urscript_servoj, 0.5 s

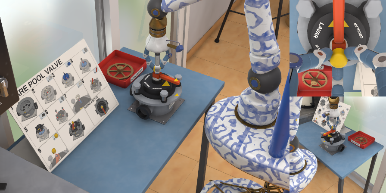R joints 19 12 31 111 -7 59 -44, 446 52 187, 0 -1 -100, 52 85 -1, 20, tips 0 -17 145, 17 9 145, -15 9 145. Torso joints 491. Base. Camera -188 1262 1195, 38 -66 -64, -87 -49 0
servoj([0.3400, 0.2035, 0.5375, 1.9426, -0.1280, 1.0294, -0.7699])
rq_move(219)
set_thumb([0.000, -0.017, 0.145])
set_index([0.017, 0.009, 0.145])
set_middle([-0.015, 0.009, 0.145])
set_torso([0.491])
set_base([0.000, 0.000, 0.0000])

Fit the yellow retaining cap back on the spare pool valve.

servoj([0.3337, 0.2200, 0.5339, 1.9595, -0.1393, 0.9992, -0.7587])
rq_move(246)
set_thumb([0.000, -0.006, 0.140])
set_index([0.002, 0.001, 0.138])
set_middle([-0.001, 0.001, 0.138])
set_base([0.000, 0.000, -0.0001])
